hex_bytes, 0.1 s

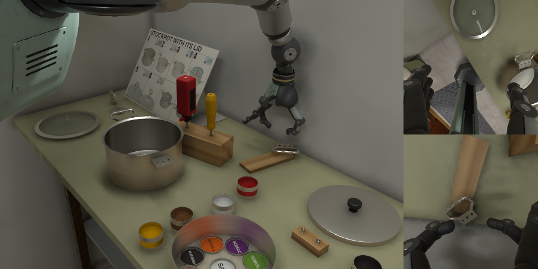R 222 512 979, 1 100 -1, -76 2 65, 49, tips 0 -34 130, 23 100 131, 0 33 131, -23 100 132. L -431 295 973, -1 100 0, 100 1 8, 126, tips 0 76 145, 23 -74 147, 0 -74 147, -23 -74 147. Base. Camera 588, 0 47 88, 100 0 0

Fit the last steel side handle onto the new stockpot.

8088028088018017E3A4C8008217FA8007F28028007DF7F9800800800800800800800800800000800800800800800800800800800800800800800800800
